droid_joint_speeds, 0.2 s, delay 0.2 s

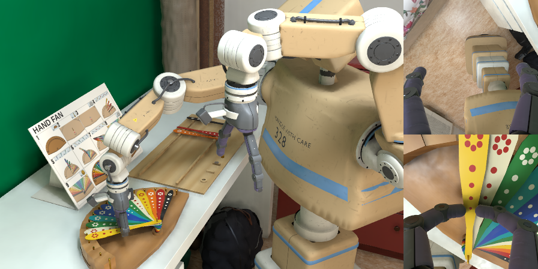R joints 93 9 -121 49 -66 21 -131, 510 -235 773, 0 0 -100, -9 -100 0, 11, tips 0 -14 130, 0 13 130. L joints 165 0 -143 83 -54 77 -108, 373 168 1168, 0 0 -100, 0 -100 0, 126, tips 0 75 146, 0 -74 147. Torso joints 436. Base. Camera 815 900 1678, -39 -80 -46, -90 44 0

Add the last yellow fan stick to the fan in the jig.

[0.00, 0.00, 0.00, 0.00, 0.00, 0.00, 0.00, 0.86, 0.000, -0.009, 0.000, 0.000, 0.006, 0.001, 0.00, 0.00, 0.00, 0.00, 0.00, 0.00, 0.00, 0.00, 0.000, 0.000, 0.000, 0.000, 0.000, 0.000, 0.000, 0.000, 0.000, 0.00]
